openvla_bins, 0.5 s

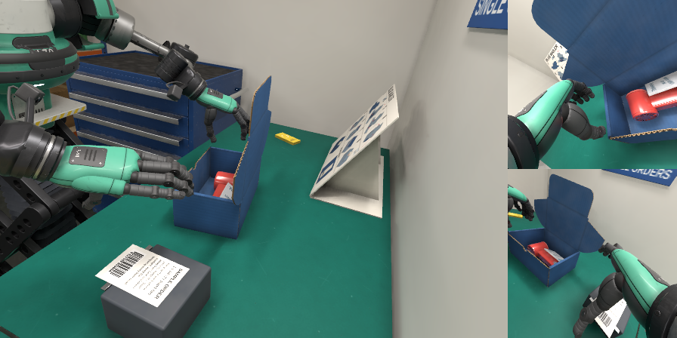R -182 44 478, 16 62 76, 97 -24 -1, 96, tips 15 -35 107, 21 128 108, 4 129 109, -12 129 105, -30 124 84. L -69 -88 792, 11 80 59, -99 11 4, 65, tips 15 -7 124, 21 -87 125, 4 -87 125, -12 -88 122, -27 -86 110. Base. Camera 1244, 9 -87 -48

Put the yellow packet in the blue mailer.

128 128 128 128 128 128 255 128 128 128 128 128 128 128 128 128 128 128 128 128 128 128 159 103 208 102 91 116 173 128 128 128 128 128 128 128 128 128 128 128 128 128 128 128 128 128 128
